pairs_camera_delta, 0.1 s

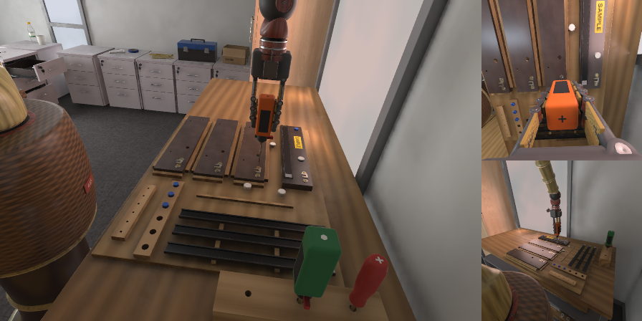R 64 -108 703, -6 84 55, 99 11 -6, 41. Base. Camera 487, 6 -83 -55

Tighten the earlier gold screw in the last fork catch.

position x=-1 y=+1 z=+0 rotation rx=+0.1 ry=+0.1 rz=-0.1 grip=-21
